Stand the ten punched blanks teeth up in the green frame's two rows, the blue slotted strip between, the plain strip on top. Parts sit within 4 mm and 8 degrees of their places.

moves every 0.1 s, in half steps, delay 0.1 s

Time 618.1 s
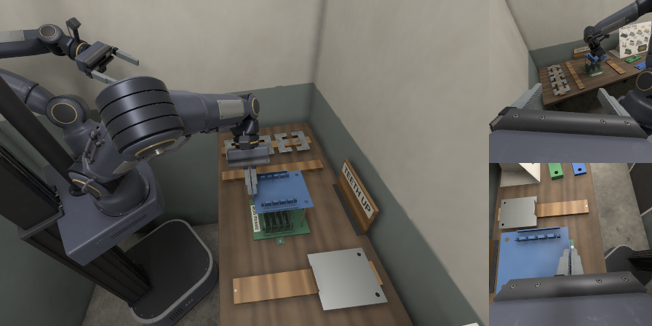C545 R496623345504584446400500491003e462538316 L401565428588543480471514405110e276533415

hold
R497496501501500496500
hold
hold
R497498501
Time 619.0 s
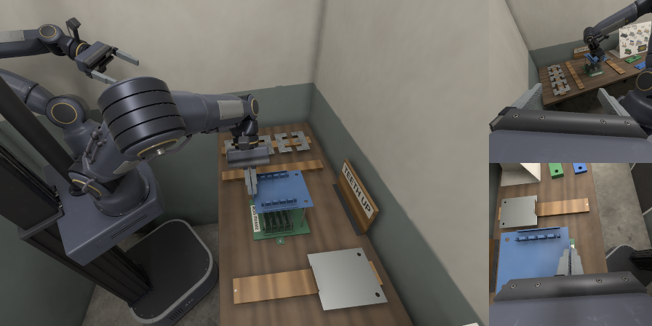C545 R496625346505584446400500491003e463539316 L401565428588543479471514405110e276533415

R500508500
R497508501
R497508501
hold
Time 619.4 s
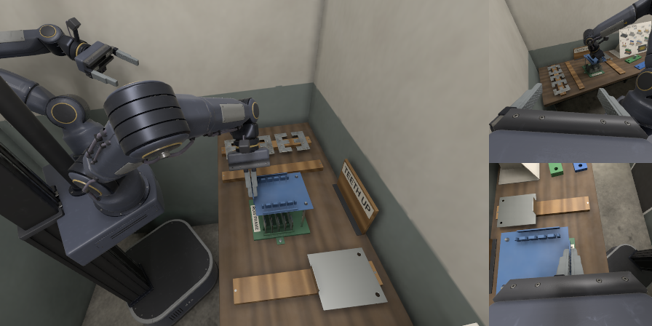C545 R496627346505584446400500491003e464540316 L401565428588543479471514405110e276533415

hold
hold
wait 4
R498504499
R498514499
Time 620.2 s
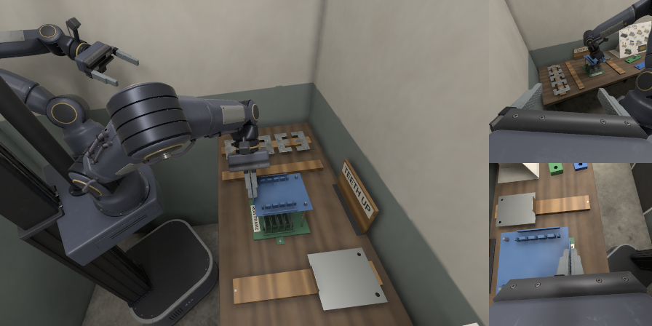C545 R496628346505584446400501491003e464540316 L401565428588543479471514405110e276533415

R498526499
R499532502
R499536502e521530499
R499536502e521530499
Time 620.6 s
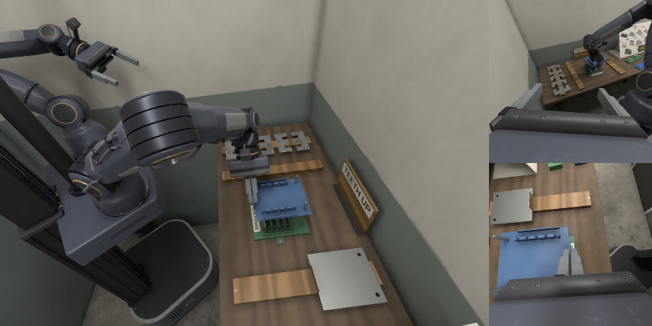C545 R496636345505584446400500492003e468545316 L401565428588543479471514405110e276533415

R497532501
R497524501
R497518501
R500512500
